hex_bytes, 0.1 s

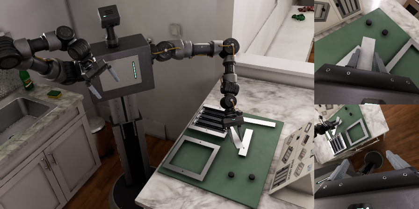R -291 673 1076, 42 90 -10, -63 22 -75, 110. L 322 1083 1101, 11 71 -70, -99 0 -15, 39. Base. Camera 1184, -6 59 80, 100 10 0

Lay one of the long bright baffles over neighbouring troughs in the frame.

8008008008008008000007C08687CA89C807763FFF800800800
